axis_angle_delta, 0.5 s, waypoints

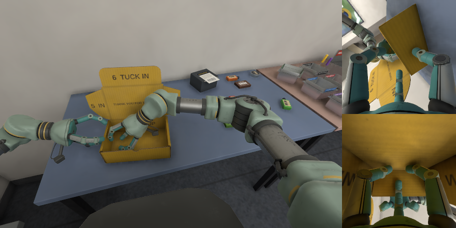R 510 112 25, 2 70 -71, -86 38 35, 37, tips 0 -25 146, 22 13 147, -25 13 147. L 509 162 80, -3 -96 -29, 0 29 -96, 67, tips 0 41 147, 37 -19 147, -36 -20 146. Base. Camera 107 -15 519, 71 -14 -68, -19 -98 0

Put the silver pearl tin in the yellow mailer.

right position: -0.5 -6.0 8.8; rotation: -0.64 0.32 -0.70 7.6; gripper: 3.7; thumb: 0.0 -0.1 0.1; index: 0.2 -0.1 0.0; middle: 0.2 -0.1 0.0
left position: 0.0 0.5 5.3; rotation: 1.00 -0.03 0.00 20.5; gripper: 6.6; thumb: 0.0 0.0 0.0; index: -0.1 -0.2 0.0; middle: 0.0 0.0 0.0
base: 0.0 0.0 0.0
